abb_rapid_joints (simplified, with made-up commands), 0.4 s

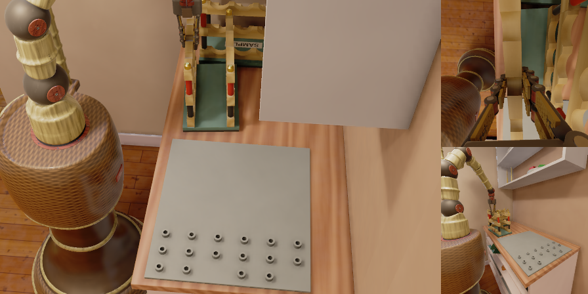R joints -51 1 30 96 -1 53 129, 358 394 264, 0 -2 -100, 98 21 0, 25. Torso joints 237. Base. Camera 780 -1079 1484, -14 64 -76, 98 21 -1
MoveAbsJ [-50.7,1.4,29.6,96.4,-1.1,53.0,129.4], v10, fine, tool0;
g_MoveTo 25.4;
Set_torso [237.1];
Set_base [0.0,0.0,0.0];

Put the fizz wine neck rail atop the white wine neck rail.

MoveAbsJ [-50.6,0.9,30.2,97.4,-1.9,51.9,129.9], v30, fine, tool0;
g_MoveTo 0.8;
Set_base [0.1,0.0,0.0];
